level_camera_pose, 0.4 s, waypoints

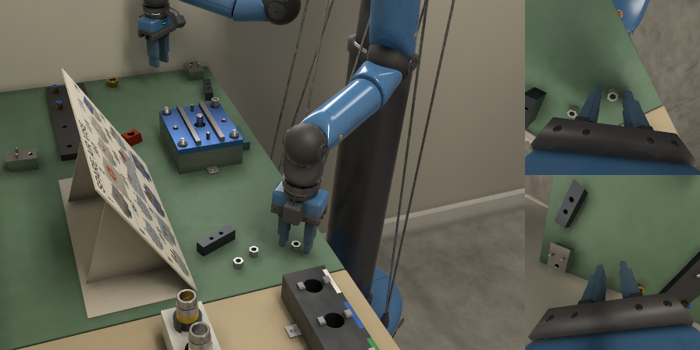R -243 760 1590, 0 100 0, -53 0 -85, 27. L 99 832 959, 0 100 0, 92 0 -39, 39. Base. Camera 1711, 2 58 82, 100 -4 0
R439690648500600500447500415027 L525708490500600500592500461039 B500500500

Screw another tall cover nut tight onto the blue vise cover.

L525708490500600500592500461007
